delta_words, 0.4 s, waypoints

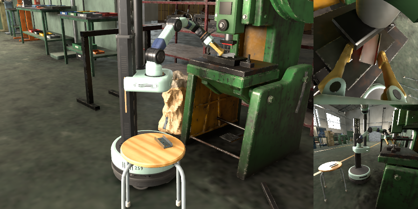R 397 318 1803, 73 65 -22, -29 0 -96, 66. Camera 1046, 0 35 94, 100 0 0

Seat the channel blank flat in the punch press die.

R right 1 up 1 away 16 ccw 7 close 1
